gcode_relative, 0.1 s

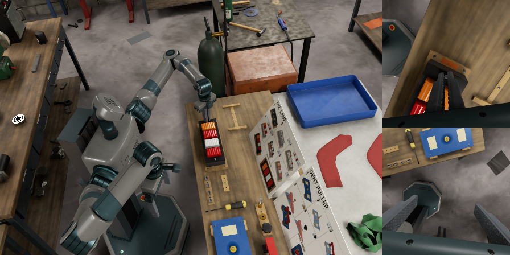R 417 -299 446, 0 0 -100, 0 -100 0, 128. L 382 434 76, 0 -1 -100, 54 84 -1, 7. Base. Camera 805 -856 1541, -25 62 -75, 96 26 -11

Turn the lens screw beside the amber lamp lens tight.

T2 G91 G1 X0.0 Y0.0 Z0.0 A0.0 B0.0 C0.0 S22.2
